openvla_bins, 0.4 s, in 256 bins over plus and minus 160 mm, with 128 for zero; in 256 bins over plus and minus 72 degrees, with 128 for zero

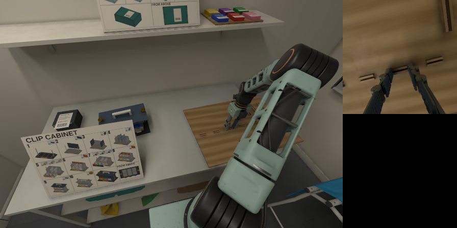R 359 75 893, 0 68 73, 97 -19 18, 40. Base. Head -12 47. Camera 740, 0 -68 -73

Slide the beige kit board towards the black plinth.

90 133 123 128 130 129 55 128 128 128 128 128
